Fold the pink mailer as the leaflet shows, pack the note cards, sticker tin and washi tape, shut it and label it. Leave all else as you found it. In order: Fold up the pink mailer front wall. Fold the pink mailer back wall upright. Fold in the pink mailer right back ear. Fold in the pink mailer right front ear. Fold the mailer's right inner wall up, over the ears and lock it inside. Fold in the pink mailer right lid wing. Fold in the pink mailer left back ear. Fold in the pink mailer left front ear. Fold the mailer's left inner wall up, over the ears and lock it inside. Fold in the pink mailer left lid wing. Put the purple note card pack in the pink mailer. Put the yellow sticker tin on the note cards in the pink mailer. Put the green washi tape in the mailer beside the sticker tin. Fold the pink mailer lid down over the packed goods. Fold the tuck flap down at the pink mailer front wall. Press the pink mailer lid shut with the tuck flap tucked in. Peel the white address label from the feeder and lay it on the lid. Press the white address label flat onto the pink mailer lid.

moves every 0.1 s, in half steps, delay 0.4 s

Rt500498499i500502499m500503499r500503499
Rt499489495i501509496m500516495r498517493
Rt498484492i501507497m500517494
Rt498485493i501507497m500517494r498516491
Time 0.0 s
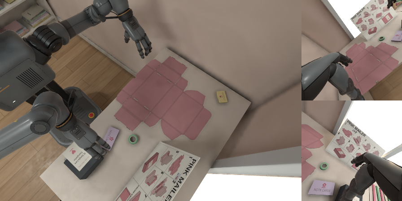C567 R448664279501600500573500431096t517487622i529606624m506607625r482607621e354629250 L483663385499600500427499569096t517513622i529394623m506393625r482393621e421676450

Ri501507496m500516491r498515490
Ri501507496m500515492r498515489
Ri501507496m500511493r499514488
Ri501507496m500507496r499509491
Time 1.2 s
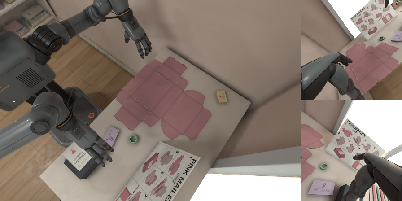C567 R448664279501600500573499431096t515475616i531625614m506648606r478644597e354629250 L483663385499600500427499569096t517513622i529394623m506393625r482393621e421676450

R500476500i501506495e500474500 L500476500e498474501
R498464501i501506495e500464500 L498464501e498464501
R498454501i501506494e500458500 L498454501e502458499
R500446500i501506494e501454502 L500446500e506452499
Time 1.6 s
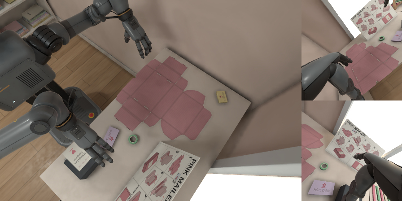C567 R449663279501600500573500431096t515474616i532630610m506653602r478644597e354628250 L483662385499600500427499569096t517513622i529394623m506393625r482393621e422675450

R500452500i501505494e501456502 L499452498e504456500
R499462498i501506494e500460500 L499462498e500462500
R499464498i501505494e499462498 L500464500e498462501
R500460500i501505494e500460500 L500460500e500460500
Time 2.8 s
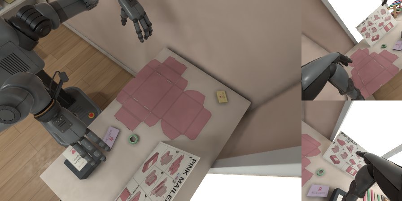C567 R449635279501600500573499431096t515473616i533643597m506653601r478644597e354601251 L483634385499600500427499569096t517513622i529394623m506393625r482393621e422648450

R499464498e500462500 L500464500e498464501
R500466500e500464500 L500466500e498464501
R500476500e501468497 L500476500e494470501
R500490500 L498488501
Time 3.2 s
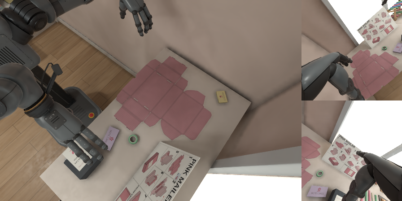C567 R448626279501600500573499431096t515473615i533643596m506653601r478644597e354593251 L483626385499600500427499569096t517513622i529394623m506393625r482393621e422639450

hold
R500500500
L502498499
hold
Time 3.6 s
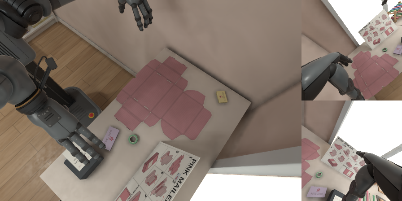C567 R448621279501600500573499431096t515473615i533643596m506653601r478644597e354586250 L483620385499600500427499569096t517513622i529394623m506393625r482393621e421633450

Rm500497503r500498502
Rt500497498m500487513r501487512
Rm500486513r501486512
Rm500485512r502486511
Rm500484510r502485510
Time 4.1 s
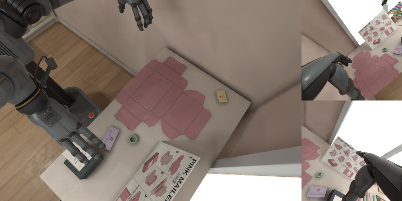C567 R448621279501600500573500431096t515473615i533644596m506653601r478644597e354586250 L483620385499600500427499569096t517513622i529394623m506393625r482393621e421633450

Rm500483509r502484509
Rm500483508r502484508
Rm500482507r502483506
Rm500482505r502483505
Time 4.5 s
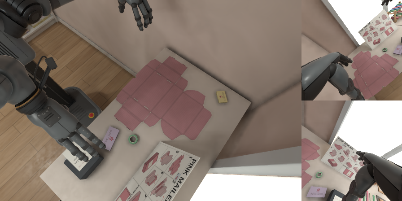C567 R448621279501600500573500431096t515470613i533644596m506636617r480628611e354586250 L483620385499600500427499569096t517513622i529394623m506393625r482393621e421633450

Rm500482504r502483504
Rm500482503r502482502
Rm500482501r502482501
Rm500482500r502483500
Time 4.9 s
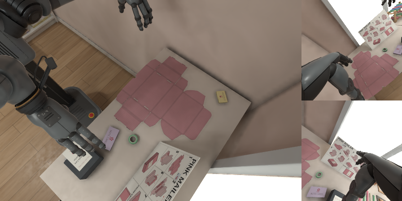C567 R448621279501600500573499431096t515470613i533644596m506613627r482606622e354586250 L483620385499600500427499569096t517513622i529394623m506393625r482393621e421633450

Rm500482499r502483498
R501500502m500482497r501483497
R500504507504500500500m500483496r501483496
R500512516511500498500m500483495r501484495
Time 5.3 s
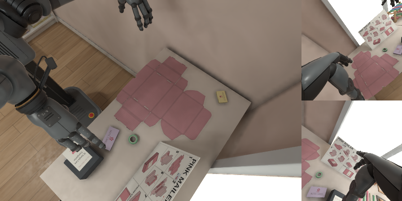C567 R448621279501600500573499431096t515470613i533644595m506589630r484583625e354586250 L483620385499600500427499569096t517513622i529394623m506393625r482393621e421633450

R502518527518500499500m500484494r501485494e501508497
R502524536527500498500m500484493r501485492e497508495
R504528546533500497500m500485492r501486492e499516494
R501530557540502497500m500486491r501487491e500522493
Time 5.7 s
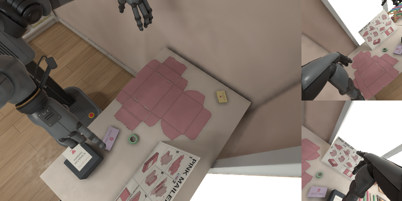C567 R449622280501600503573501431096t515470613i533644595m506566627r486561621e354587250 L483620385499600500427499569096t517513622i529394623m506393625r482393621e421633450

R500530567547504498500m500487490r501488490e499528491
R499526573555508498500m500488489r501489489e497528490
R498520580563512500500m500489488r501490488e497532490
R498510583570516505500m500491489r501491488e497534490
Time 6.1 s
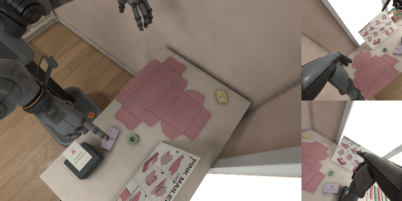C567 R449627290503597524573514433096t515470613i533644595m506546618r488542612e354591249 L483620385499600500427499569096t517513622i529394623m506393625r482393621e421633450

R500500583577522508500m500495491r500494490e497540490
R503490577583530511500m500498493r500497492e493548488
R507478568590534519500m500499494r500499494e491548489
R516468551595540523500m500500495r500500495e489550490
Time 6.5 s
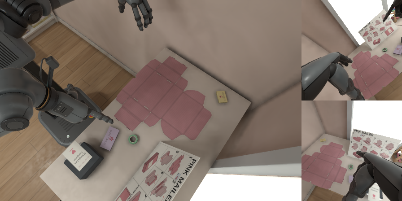C567 R449632308506578562568542440096t515470613i533644595m506530603r489527597e353597247 L483620385499600500427499569096t517513622i529394623m506393625r482393621e421633450

R525464531599546530500m500500495r500501495e488556491
R535466508601550538500m500500495r500501495e483554491
R544470484606554547500m500501495r500501495e485558495
R551478461608556553500m500501495r500501495e485560497
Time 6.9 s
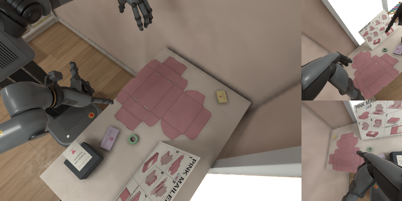C567 R451627325519527594550580467096t515470613i533644595m506527594r489523586e352607245 L483620385499600500427499569096t517513622i529394623m506393625r482393621e421633450

R552492442608556557500m500501495r500501495e484560500
R548502432609554559500m500501495r500502495e482558501
R542484438611546555500m500502495r500502496e489560509
R530450452611534546500m500502496r500502496e497560515
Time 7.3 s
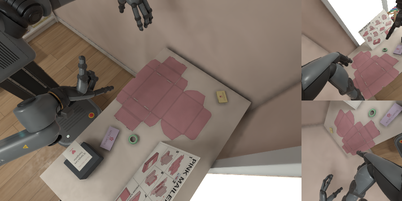C567 R461617325557468576519595526096t515470613i533644595m506527587r489524580e350619244 L483620385499600500427499569096t517513622i529394623m506393625r482393621e421633450

R517424462609524540500m500502496r500502496
R508428463608514541500m500502496r500502496
R501444458603508541500m500502496r500502496e502550522
R498462445597508547500m500502496r500503496e498538517
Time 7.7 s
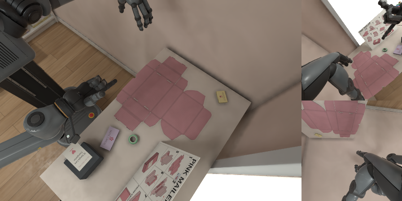C567 R472614309591462515506550587096t515470613i533644595m506529580r488526573e347631245 L483620385499600500427499569096t517513622i529394623m506393625r482393621e421633450

R497480432586508556500m500503496r500503496e494510501
R490490432578508561500m500503496r500503497e490484487
R479494440572506564500m500503496r500503497e486474480
R467494459566502561500m500503496r500503497
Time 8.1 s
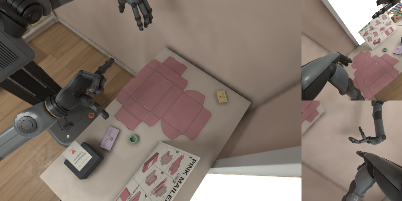C567 R474602299599495487512474596096t515470613i533644595m506532575r488529568e348640249 L483620385499600500427499569096t517513622i529394623m506393625r482393621e421633450

R456492480563500560500m500503497r500503497
R444488496559496561500m500503497r500503497
R434492506550494561500m500503497r500503498e486470485
R433518505535500563500e487472487
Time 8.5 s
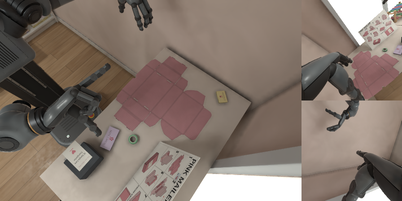C567 R471602285588547495538436567096t515470613i533644595m506536569r487533563e345635245 L483620385499600500427499569096t517513622i529394623m506393625r482393621e421633450

R441554491512506565500r500501499e485472486
R450576474494512561500e487478489
R453582463484516556500e488482491
R450576458482518552500e488480491
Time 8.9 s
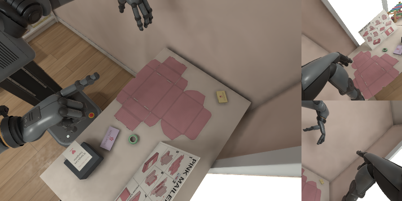C567 R457602286558578523567438540096t515470613i533644595m506540565r487537560e341628242 L483620385499600500427499569096t517513622i529394623m506393625r482393621e421633450

R450562458483518547500e491482493
R451550459485518541500e492488495
R454542462485518537500e492488495
R457534467486516531500e492486495
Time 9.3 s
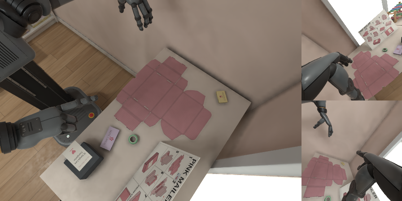C567 R444619280520597516591476533096t515470613i533644595m506540565r487538559e338624239 L483620385499600500427499569096t517513622i529394623m506393625r482393621e421633450

R461526469487514526500e492486495
R467518475490512522500e496492498
R474512480492508518500
R482508485494506513500
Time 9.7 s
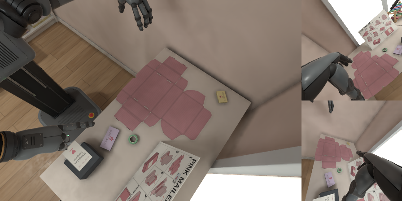C567 R432630271492600504598507520096t515470613i533644595m506540565r487538559e336621238 L483620385499600500427499569096t517513622i529394623m506393625r482393621e421633450

R488506491495504508500
R494502497
hold
R500500500
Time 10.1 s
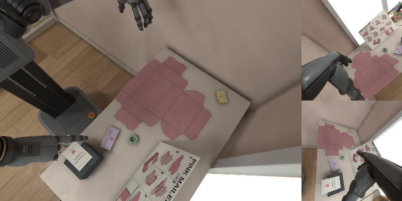C567 R425634265477597499597523511096t515470613i533644595m506540565r487538559e335620238 L483620385499600500427499569096t517513622i529394623m506393625r482393621e421633450

hold
hold
hold
R501500502 L501500497 B500500502
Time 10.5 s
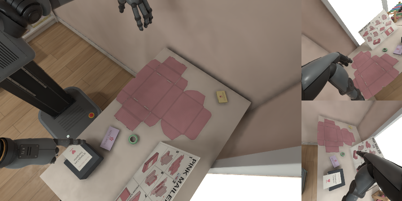C567 R424634264475597497596526510096t515470613i533644595m506540565r487538559e335619237 L483620385499600500427499569096t517513622i529394623m506393625r482393621e421633450

R502500503 L500500496 B500500504
R505500504 L500500496500502500500 B501500506
R506500506500498500500 L500500496 B501500508
R506500506 L501500490500502500500 B501500510
R505500504 L500500488500502500500 B501500511
R505498504500498500500 L500498484500504500500 B501500512
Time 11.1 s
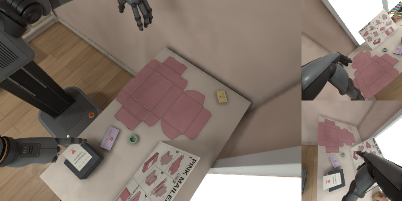C567 R425634266475597497596526511096t515470613i533644595m506540565r487538559e336619238 L483620386499600500427499568096t517513622i529394623m506393625r482393621e421633451

R505500504 L501498478500504500500 B501500514
R503500505 L502500476500504500500 B502500515
R503500505500498500500 L502500476500506500500 B502500516
R504500502 L503500473500506500500 B502500518
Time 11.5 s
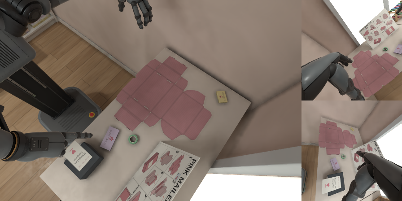C567 R430634269475597496595526515096t515470613i533644595m506540565r487538559e342619238 L483620387499600500426499568096t517513622i529394623m506393625r482393621e420632453

R504500502 L502500468500506500500 B502500519
R503498505 L501500467497508499500 B502500520
L504500463497508499500 B502500521
R502500503500498500500 L504500463500508500500 B502500522
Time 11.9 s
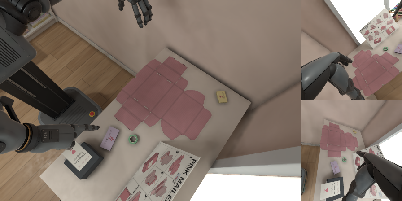C567 R435635275475597495594526521096t515470613i533644595m506540565r487538559e350619238 L483620389499600501426499567096t517513622i529394623m506393625r482393621e418629456

R502500503 L504500460500508500500 B502500522
L504500456500508500500 B502500522
R501500502 L504498456500510500500 B502500523
R501500502 L502498457499510498500 B502500524
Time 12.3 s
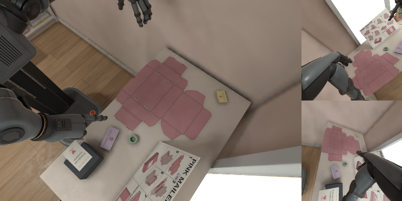C567 R442634282475597493593526527096t515470613i533644595m506540565r487538559e359619239 L482620390499600500425499566096t517513622i529394623m506393625r482393621e416625460

R501500502 L504500456499508498500 B502500525
R501500502 L504500456498508501500 B503500524
L505500453498510501500e517464493 B503500524
L507500452499510498500e512458493 B502500523
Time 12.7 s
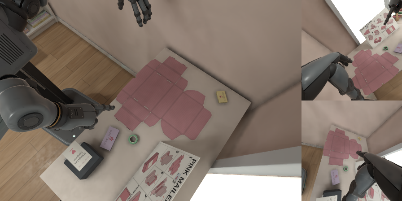C567 R448634289476597491590526534096t515470613i533644595m506540565r487538559e369619241 L482620390499600500425499566096t517513622i529394623m506393625r482393621e413620463

L505500453499510498500 B502500523
L503498454500510500500 B502500523
R497498499 L504498456500510500500 B502500523
R499500498 L504500456499510498500 B502500522
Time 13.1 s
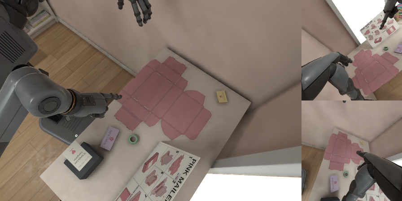C567 R455635297476597489588526541096t515470613i533644595m506540565r487538559e379619244 L482620390499600500425499566096t517513622i529394623m506393625r482393621e410611467

R498500497 L504500456499508498500 B503500521
R498500497 L504498456500508500500 B502500519
R500500496 L505500458498508501500 B502500519
R497500495500502500500 L504500460497508499500 B502500518
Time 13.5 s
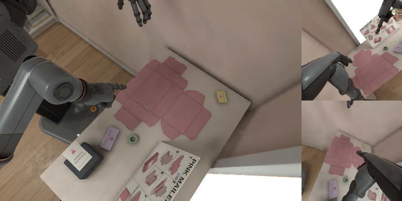C567 R459634305477597488584526547096t515470613i533644595m506540565r487538559e387619246 L482620390499600500425499566096t517513622i529394623m506393625r482393621e406601469

L504500463499508498500 B502500517
R498500497 L503500466500508500500 B501500515
R499498494 L504500467500508500500 B501500513
R498498492500502500500 L502500468500506500500e504462475 B501500512
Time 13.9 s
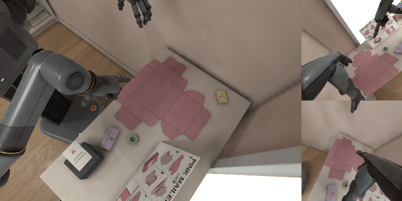C567 R463635311478597486582526551096t515470613i533644595m506540565r487538559e394619248 L482620389499600500425499567096t517513622i529394623m506393625r482393621e402588467

R498500492 L502498471499504498500 B501500510
R499500494 L504500475499504498500 B501500509
R498500497 L504498479500504500500 B501500508
R497500495500502500500 L503500485500504500500 B501500506
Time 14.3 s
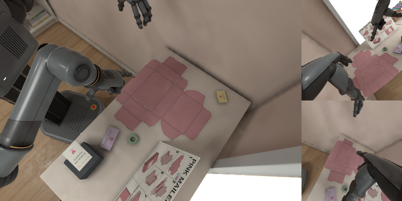C567 R465634315478597486580526554096t515470613i533644595m506540565r487538559e399619250 L482620388499600501426499567096t517513622i529394623m506393625r482393621e398576463

R498500492 L501500486 B500500504
R498500492500502500500 L502500487498502501500
R496500493 L501498490498502501500
R496500493 L500498493500502500500
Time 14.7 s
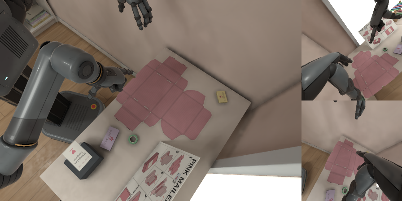C567 R466634317479597485579526555096t515470613i533644595m506540565r487538559e401619251 L483620387499600500427499568096t517513622i529394623m506393625r482393621e397572460

R500500496500502500500 L500500496e498488492
R499500498
hold
hold
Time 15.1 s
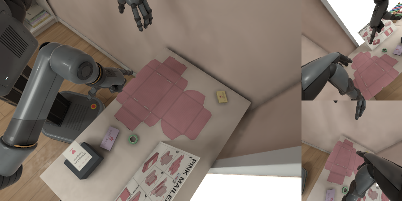C567 R465634316479597485580526555096t515470613i533644595m506540565r487538559e400620250 L483620385499600500427499569096t517513622i529394623m506393625r482393621e397570459

hold
R516532495 L499540514492502495500t500496501i500504501m500505500r500505500
R532566491500502500500 L497580530485502490500t500490502i499510501m500511500r501511500
R538578494 L496596537484504489500t500490501i499511501m500512500r501512500
R539576496 L497596534484504489500t500488500i499512500m500512500r501512500
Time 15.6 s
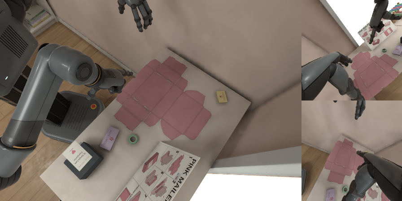C567 R465634316479597486580526554096t515470613i533644595m506540565r487538559e400620249 L483620385499600500427499569096t517513622i529394623m506393625r482393621e397569458

R539576491 L496596528484504489500t500489500i499512500m500512500r501512500
R537576488499502498500 L494596522485502490500t500488500i499511500m500511500r501511500e475592533
R539578487 L495598515487502489500t500488500i500506500m500504500r501506500e478554518
R540578488500502500500 L497596506489502490500t500498500i500501500m500501500r500501500e493518504
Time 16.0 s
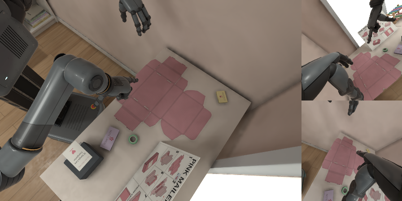C567 R472648314478597486580526553096t515470613i533644595m506540565r487538559e400626251 L483637390506599490430511570081t517502624i528405625m506405625r483405621e395590472

R542578492498502501500 L501596497492498491500t500494500i500504500m500503500r500501500e505532501
R542576492 L503594489493498492500t501482498i499511499m500507499e506584506
R542576492 L500594477496498493500t500497500i500502500m500501500
R540574493 L501594469498496492500t500507500i500496500m500499500
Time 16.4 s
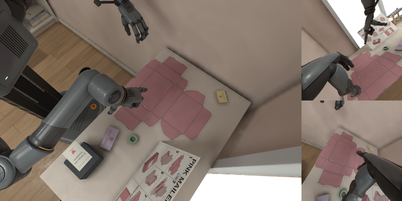C567 R480665311478596486581527552096t515470613i533644595m506540565r487538559e401632254 L482658393513597479432525569056t517488624i527417625m506415625r484417621e391604477

R539574491499500498500 L501592467498496492500
R541574490 L502592464499496494500
R541574490 L503592466499496494500
R537566492498502501500 L502586468499496494500
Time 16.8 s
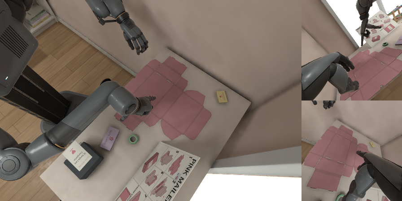C567 R490682310476596485581528552096t515470613i533644595m506540565r487538559e404636261 L483679390519595475433531567043t517480623i526422625m506419624r484417621e391628476

R523540496 L499552482
R507510500499500498500 L499516494
L498500501
L498498501
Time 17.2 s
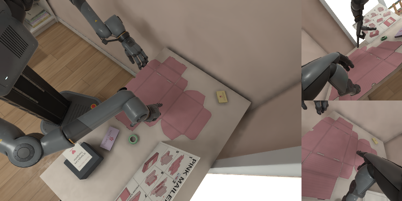C567 R499699307476596484581528551096t515470613i533644595m506540565r487538559e409640271 L484699382524593474433536565055t517489623i527418625m506418624r484417621e388653467

R500500500
hold
R501500502 L501500502
R501500502
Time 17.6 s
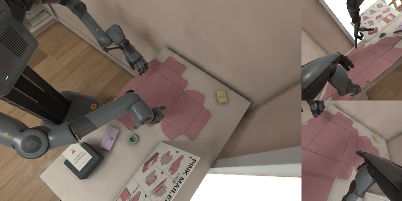C567 R500702307476596484581529551096t515470613i533644595m506540565r487538559e409640273 L484703380525593474433536564055t517489623i527418625m506418624r484417621e388655465

hold
hold
R502514499 L503516498
R503526498 L506532494
